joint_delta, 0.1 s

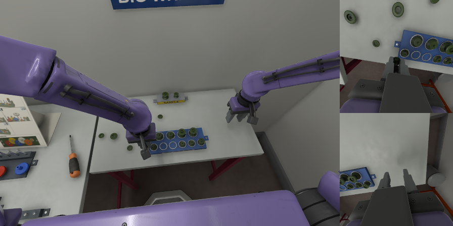R joints 151 29 1 121 -35 -42 36, 423 -311 92, 0 0 -100, 1 -100 0, 38. L joints 145 -1 34 126 -31 -34 75, 350 66 81, 0 1 -100, 1 -100 -1, 18. Torso joints 734. Base. Head -6 57. Camera 120 -7 637, 55 -6 -83, -10 -99 0

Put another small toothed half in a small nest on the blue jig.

R501500501500501498500500 L438415544404520491544482 B500500500 E500500
